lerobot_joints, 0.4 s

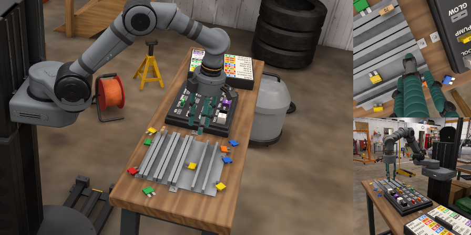R joints 46 -57 32 83 -22 79 160, 561 -37 88, -3 0 -100, -13 99 1, 45. Torso joints 732. Base. Camera 499 -1274 927, -1 83 -55, 99 8 11
{"j1.pos": 46.1, "j2.pos": -56.6, "j3.pos": 32.0, "j4.pos": 83.0, "j5.pos": -21.8, "j6.pos": 78.9, "j7.pos": 160.5, "grip.pos": 35, "t1.pos": 732.0, "forward.pos": 0.0, "left.pos": 0.0, "turn_left.pos": 0.0}

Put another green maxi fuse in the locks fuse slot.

{"j1.pos": 59.8, "j2.pos": -59.4, "j3.pos": 25.6, "j4.pos": 98.3, "j5.pos": -18.3, "j6.pos": 67.2, "j7.pos": 165.0, "grip.pos": 35, "t1.pos": 732.1, "forward.pos": 0.0, "left.pos": 0.1, "turn_left.pos": 0.0}
